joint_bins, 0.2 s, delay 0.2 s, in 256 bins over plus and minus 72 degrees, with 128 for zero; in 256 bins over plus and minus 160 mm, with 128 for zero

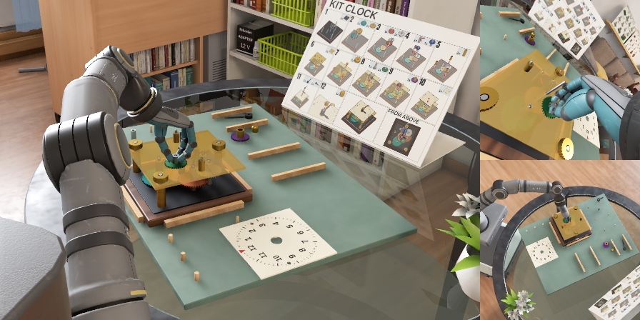R joints -41 48 -21 53 -23 72 82, 596 194 101, 2 0 -100, 66 -76 2, 6, tips 13 30 104, 21 48 105, 5 47 105. Torso joints 229. Base. Camera -297 -236 649, 83 28 -49, 34 -94 3

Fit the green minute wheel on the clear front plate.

128 128 128 128 128 128 128 53 128 124 128 128 131 128 128 133 128 128 128 128 128
